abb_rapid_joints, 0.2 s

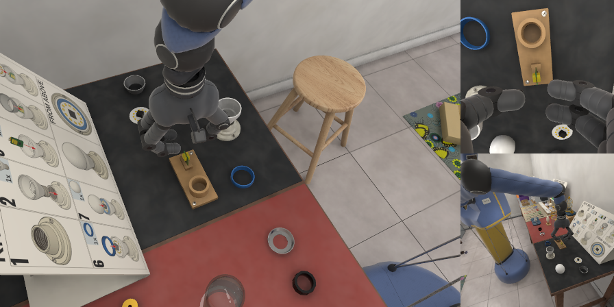R joints 106 8 -117 87 -70 13 128, 823 53 84, 5 -7 -100, 77 64 0, 24, tips 0 -26 158, 15 21 160, -15 21 159. Torso joints 647. Camera 639 401 664, 14 -53 -84, -92 -39 9
MoveAbsJ [106.1,8.1,-116.8,86.6,-69.9,13.2,127.8], vmax, fine, tool0;
g_MoveTo 24.1;
Set_thumb [0.0,-25.5,157.7];
Set_index [15.2,20.8,159.6];
Set_middle [-15.2,21.4,159.5];
Set_torso [647.2];

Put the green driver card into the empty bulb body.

MoveAbsJ [105.8,8.2,-116.8,86.7,-69.8,12.8,127.9], vmax, fine, tool0;
g_MoveTo 21.7;
Set_thumb [0.0,-23.8,158.0];
Set_index [15.2,21.2,160.2];
Set_middle [-15.2,20.9,159.6];
